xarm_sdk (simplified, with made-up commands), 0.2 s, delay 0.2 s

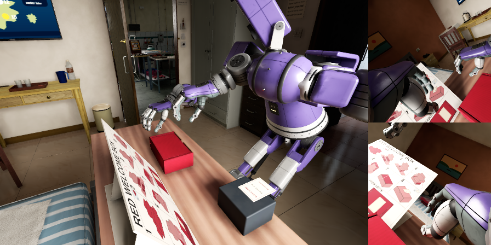R 600 -115 908, 50 24 -83, 78 29 56, 28, tips 15 25 124, 21 69 125, 4 69 126, -13 69 122. L 529 58 1014, 30 -14 -94, -86 40 -33, 28, tips 15 -25 124, 21 -68 125, 4 -68 125, -12 -69 122. Base. Camera 762 561 1254, -37 -82 -43, -91 42 -2
right.set_servo_cartesian([599.8, -115.1, 908.4, 146.1, -2.4, 111.8])
right.set_gripper_position(251)
right.move_thumb(14.7, 25.4, 124.2)
right.move_index(21.0, 68.7, 125.4)
right.move_middle(3.9, 68.6, 125.5)
right.move_ring(-12.7, 69.2, 121.8)
left.set_servo_cartesian([529.1, 58.0, 1014.2, -160.5, -0.3, -115.0])
left.set_gripper_position(247)
left.move_thumb(15.2, -25.2, 124.4)
left.move_index(20.9, -67.9, 125.3)
left.move_middle(4.0, -68.2, 125.2)
left.move_ring(-12.0, -68.6, 121.7)
base.move(0.0, 0.0, 0.0)

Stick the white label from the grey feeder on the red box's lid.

right.set_servo_cartesian([596.6, -113.1, 915.4, 141.6, -6.2, 101.2])
right.set_gripper_position(248)
right.move_thumb(14.5, 25.4, 124.0)
right.move_index(21.2, 68.0, 124.8)
right.move_middle(4.0, 68.9, 124.9)
right.move_ring(-12.7, 69.2, 121.9)
left.set_servo_cartesian([529.0, 58.0, 1014.1, -160.5, -0.2, -115.0])
left.set_gripper_position(248)
left.move_thumb(15.4, -24.9, 124.4)
left.move_index(21.1, -67.8, 125.8)
left.move_middle(4.1, -68.5, 125.2)
left.move_ring(-12.1, -69.2, 121.7)
base.move(0.0, 0.1, 0.0)
